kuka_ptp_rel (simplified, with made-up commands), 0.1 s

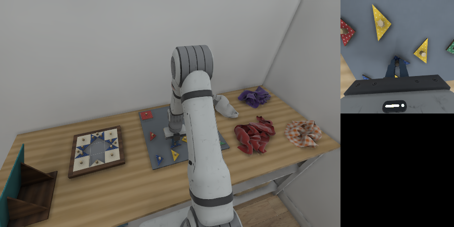R joints 7 42 116 0 21 -3, 527 -60 828, 0 0 -100, -7 -100 0, 11. Torso joints 541. Base. Camera 3 126 1577, 70 -21 -68, -29 -96 0

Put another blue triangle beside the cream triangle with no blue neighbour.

PTP_REL {A1 -0.13, A2 -0.72, A3 0.08, A4 0.00, A5 0.65, A6 -0.12}
GRIP(0.0)
